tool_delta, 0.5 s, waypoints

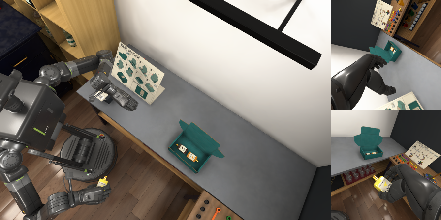R -233 1051 34, 8 95 31, 100 -6 -5, 43, tips 15 18 125, 21 78 125, 3 74 124, -12 71 122, -27 72 110. L -134 1030 482, 34 90 26, -68 4 73, 77, tips 15 -1 125, 21 -93 126, 4 -93 126, -13 -93 121, -28 -95 107. Base. Camera 1374, 8 91 40, 100 -8 0

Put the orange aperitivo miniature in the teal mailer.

R502500500500500500485t502516497i500489498m501495499r500501500l500500500 L326572573504491507506t500503500i500497500m500497500r500497500l500497500 B500500500
